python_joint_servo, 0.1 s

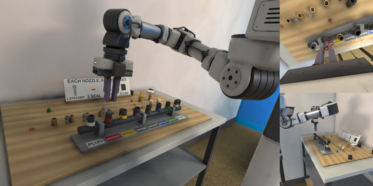R joints 23 104 -80 127 -73 90 -72, 510 253 143, 0 0 -100, -4 -100 0, 14. Torso joints 587. Base. Camera 76 496 312, 74 -61 -28, -60 -79 14
arm.servo_j([0.400, 1.808, -1.391, 2.222, -1.274, 1.565, -1.257])
arm.gripper.move(0.014)
torso.move(0.587)
base.move(0.000, 0.000, 0.000)

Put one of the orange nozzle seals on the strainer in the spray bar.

arm.servo_j([0.398, 1.803, -1.402, 2.225, -1.284, 1.559, -1.254])
arm.gripper.move(0.011)
